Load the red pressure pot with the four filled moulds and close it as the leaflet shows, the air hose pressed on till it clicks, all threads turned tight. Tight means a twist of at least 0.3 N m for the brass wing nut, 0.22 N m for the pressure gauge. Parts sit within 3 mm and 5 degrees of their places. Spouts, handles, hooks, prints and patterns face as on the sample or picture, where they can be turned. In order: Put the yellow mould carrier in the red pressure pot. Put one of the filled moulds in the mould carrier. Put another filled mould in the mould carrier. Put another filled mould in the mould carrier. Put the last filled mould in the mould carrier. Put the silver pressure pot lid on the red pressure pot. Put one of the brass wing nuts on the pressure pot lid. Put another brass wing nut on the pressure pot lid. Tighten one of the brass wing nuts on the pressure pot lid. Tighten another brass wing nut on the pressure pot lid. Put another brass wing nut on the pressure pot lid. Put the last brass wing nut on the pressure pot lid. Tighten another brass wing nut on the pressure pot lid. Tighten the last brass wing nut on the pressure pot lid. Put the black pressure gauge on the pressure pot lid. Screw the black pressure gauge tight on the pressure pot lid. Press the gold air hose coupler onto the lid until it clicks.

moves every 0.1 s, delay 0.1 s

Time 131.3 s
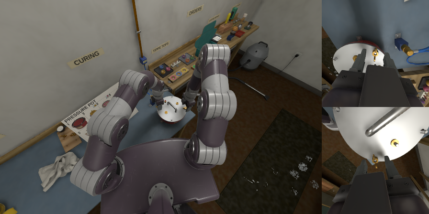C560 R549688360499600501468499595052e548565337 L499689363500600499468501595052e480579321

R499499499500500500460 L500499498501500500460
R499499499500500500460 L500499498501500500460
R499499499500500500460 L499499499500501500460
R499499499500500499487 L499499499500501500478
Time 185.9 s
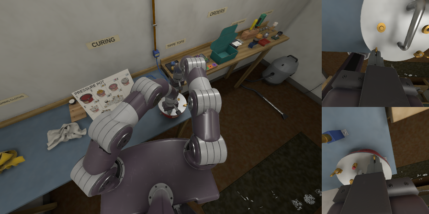C560 R534689398500600500597500523003e537585346 L518689350500600500597500523003e491579312

R499499499501554500500 L499500498501553501500
R499499499500554500500 L499500498501554501500
R499499499500554500500 L499500498501554500500
R499499499501554500500 L499500498501554500500
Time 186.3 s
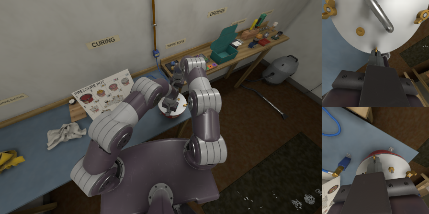C560 R534689398500600499586499448003e537585346 L518689349500600500586500448003e491579312

R499499499501554500500 L499500498501554500500
R499499499501554500500 L499500498500554500500
R499499499501554500500 L499500498500553500500
R499499499501554500500 L499500498501554500500
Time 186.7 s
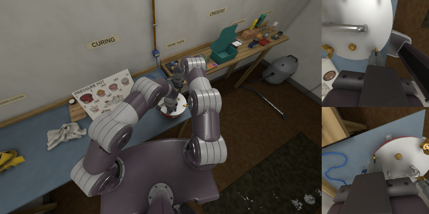C560 R534689398500600500525500403003e537585346 L518689350500600500524500403003e491579312

R499499499501554500500 L499500498501554500500
R499499499500554500500 L499500498500554500500
R499499499500551500500 L499499498500551501500
R499499499501535500500 L499499498500535501500
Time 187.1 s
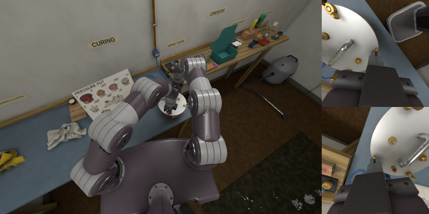C560 R534689398500600499449500414003e537585346 L518689350500600500449500414003e491579312

R499499499501517500500 L499499498500517500500
R499499499500506500500 L499499498501506500500
hold
hold
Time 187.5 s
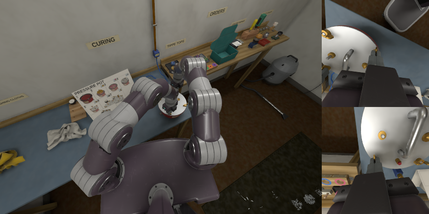C560 R534689398500600500424500435003e537585346 L518689349500600500424500435003e491579312

R499499499500500500540 L499499498500499501540
R499499499500500500540 L499499498500499501540
R499499499500500500538 L499499499501500500540
L500499500501500500513
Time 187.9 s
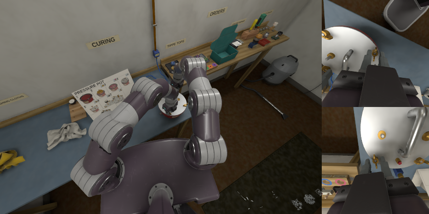C560 R534689398500600500423500436043e537585346 L518689349499600499424499435039e491580312

hold
hold
R499499499500496499500 L499499499500496500500
R499499499500477499500 L499500499500477499500
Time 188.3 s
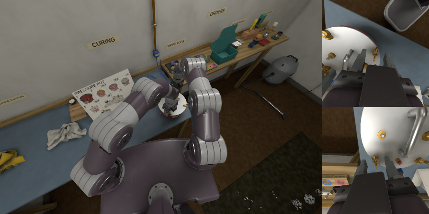C560 R534689398500600500423500436053e537585346 L518689350499600500424500435052e491580312

R499500499500455500500 L499500499500456499500
R499500498500444500500 L499501498500444500500
R500500498500442500500 L499501498500442500500
R500500499500442500500 L500501499500442500500
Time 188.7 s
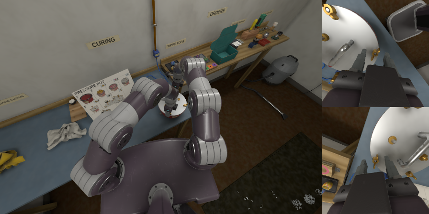C560 R534689398501600500466500406053e537586346 L518690350500600500466500406052e491580312

R500500499500442500500 L499500499500442499500
R499500499500442500500 L499500499500442499500
R499499499500443500500 L499499499500442500500
R499499499500443500500 L499499499500442500500
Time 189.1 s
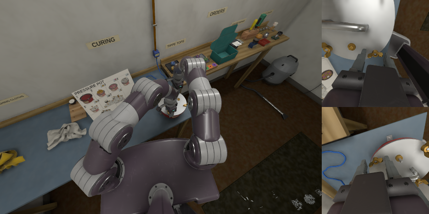C560 R534690398500600500548500412053e537586346 L518690350500600500547500412052e491580312

R499499498500442500500 L499499499500442500500
R499499498500442499500 L499499498500442499500
R499499499500442499500 L500499498500442499500
R499499499500442500500 L499499499500443500500
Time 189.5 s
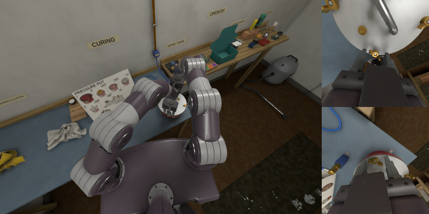C560 R533690398500600500597500476053e537586346 L518690349500600500597500476052e491580312

R500499499499442500500 L499499499500442500500
R500498499500442499500 L500499499501442499500
R500498499500442499500 L500499499501442499500
R499498498500442500500 L499499498500443500500
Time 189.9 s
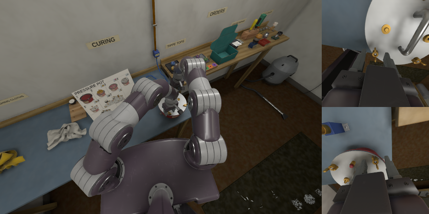C560 R534690398500600500583500556053e537586346 L518690350500600500583500556052e491580312

R499499498500442500500 L499499499500442500500
R499499499500443500500 L499499499500442499500
R499499499500443499500 L499499499500442499500
R499499499500442499500 L499499499500442499500
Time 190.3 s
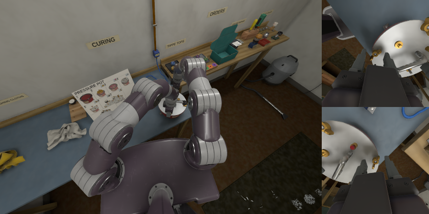C560 R534690398500600500514500599053e537586346 L518690350500600500514500599052e491580312

R499499498500444500500 L499499499500445500500
R500499499500459500500 L499499498500459500500
R500499499500476500500 L500499498500476500500
R500499499500489500500 L500500499501489500500
